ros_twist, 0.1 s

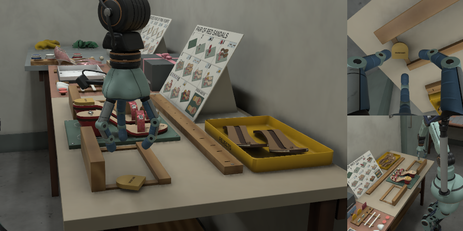R 344 -343 93, 0 0 -100, 86 51 0, 61, tips 0 -39 146, 33 19 147, -33 19 147. Base. Camera 192 -1171 377, 28 92 -27, 96 -28 1

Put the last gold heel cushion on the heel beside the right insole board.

twist: {linear: {x: 0.006, y: -0.030, z: -0.109}, angular: {x: 0.00, y: 0.00, z: 0.00}}
gripper: {position: 0.060}
thumb: {thumb_x: 0.000, thumb_y: 0.000, thumb_z: 0.000}
index: {index_x: 0.000, index_y: 0.000, index_z: 0.000}
middle: {middle_x: 0.000, middle_y: 0.000, middle_z: 0.000}
cmd_vel: {linear: {x: 0.000, y: 0.000}, angular: {z: 0.00}}
